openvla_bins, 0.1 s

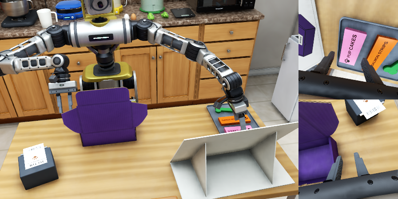R -358 45 1181, 9 99 6, -99 10 -10, 30. L 391 99 1186, 30 82 48, -7 -49 87, 69. Base. Camera 840, -3 -82 -57

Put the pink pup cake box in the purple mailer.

128 128 128 128 128 128 70 129 136 133 128 128 128 159 128 128 128
